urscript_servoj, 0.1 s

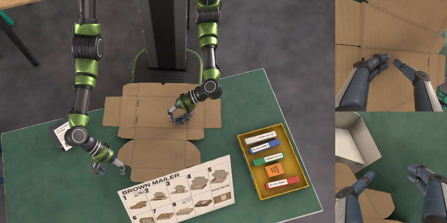R joints 1 42 41 56 -69 68, 779 -128 897, 38 17 -91, -1 -98 -19, 73, tips 0 -46 146, 12 44 147, -12 44 147. L joints 7 -6 91 70 -77 66, 509 111 827, 41 -40 -82, 0 -90 43, 8, tips 0 13 145, 12 -12 147, -12 -13 147. Torso joints 684. Base. Camera 1007 178 2210, -36 -7 -93, -9 100 -4
servoj([0.0260, 0.7247, 0.7103, 0.9719, -1.2066, 1.1819]) # right
rq_move(108) # right
set_thumb([0.000, -0.046, 0.146]) # right
set_index([0.012, 0.044, 0.147]) # right
set_middle([-0.012, 0.044, 0.147]) # right
servoj([0.1252, -0.1003, 1.5804, 1.2252, -1.3362, 1.1498]) # left
rq_move(239) # left
set_thumb([0.000, 0.013, 0.145]) # left
set_index([0.012, -0.012, 0.147]) # left
set_middle([-0.012, -0.013, 0.147]) # left
set_torso([0.684])
set_base([0.000, 0.000, 0.0000])

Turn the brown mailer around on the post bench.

servoj([0.0276, 0.7104, 0.7312, 0.9820, -1.2095, 1.1653]) # right
rq_move(95) # right
set_thumb([0.000, -0.050, 0.146]) # right
set_index([0.012, 0.049, 0.147]) # right
set_middle([-0.012, 0.049, 0.147]) # right
servoj([0.1288, -0.1190, 1.6311, 1.2030, -1.3546, 1.1683]) # left
rq_move(216) # left
set_thumb([0.000, 0.017, 0.145]) # left
set_index([0.012, -0.017, 0.147]) # left
set_middle([-0.012, -0.028, 0.151]) # left
set_base([0.000, 0.000, 0.0001])
